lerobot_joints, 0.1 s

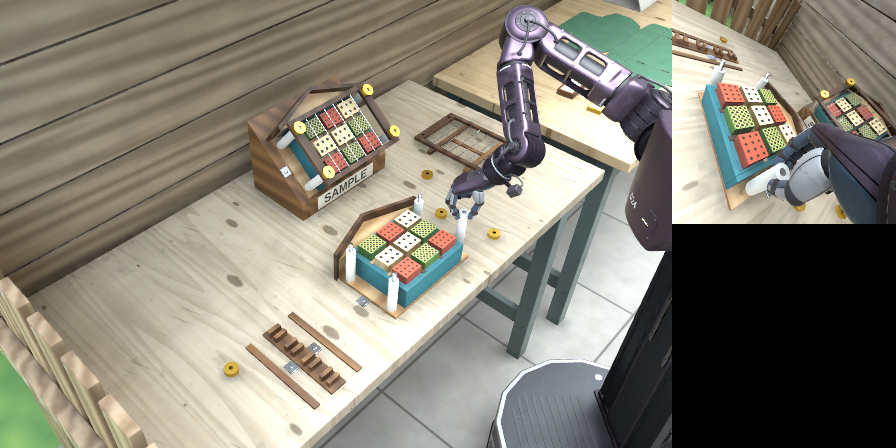R joints 117 40 -134 138 48 -74 123, 423 -136 131, 0 2 -100, 96 -27 0, 13, tips 13 24 104, 19 50 105, 6 51 105, -8 36 47, -17 33 44. Torso joints 662. Base. Camera 718 924 1076, -1 -74 -67, -100 2 0
{"j1.pos": 117.2, "j2.pos": 39.8, "j3.pos": -133.9, "j4.pos": 138.2, "j5.pos": 48.2, "j6.pos": -73.5, "j7.pos": 123.4, "grip.pos": 17, "thumb_x.pos": 12.9, "thumb_y.pos": 24.4, "thumb_z.pos": 104.5, "index_x.pos": 19.5, "index_y.pos": 50.0, "index_z.pos": 105.3, "middle_x.pos": 5.5, "middle_y.pos": 50.9, "middle_z.pos": 104.8, "ring_x.pos": -8.2, "ring_y.pos": 35.7, "ring_z.pos": 47.3, "little_x.pos": -17.2, "little_y.pos": 32.9, "little_z.pos": 44.0, "t1.pos": 661.6, "forward.pos": 0.0, "left.pos": 0.0, "turn_left.pos": 0.0}

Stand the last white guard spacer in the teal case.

{"j1.pos": 111.4, "j2.pos": 38.9, "j3.pos": -135.2, "j4.pos": 136.6, "j5.pos": 42.0, "j6.pos": -74.1, "j7.pos": 126.2, "grip.pos": 0, "thumb_x.pos": 14.0, "thumb_y.pos": 36.2, "thumb_z.pos": 101.1, "index_x.pos": 19.2, "index_y.pos": 44.4, "index_z.pos": 103.5, "middle_x.pos": 5.3, "middle_y.pos": 45.6, "middle_z.pos": 102.4, "ring_x.pos": -8.3, "ring_y.pos": 35.4, "ring_z.pos": 47.4, "little_x.pos": -16.9, "little_y.pos": 33.2, "little_z.pos": 44.1, "t1.pos": 661.8, "forward.pos": -0.1, "left.pos": -0.1, "turn_left.pos": 0.0}
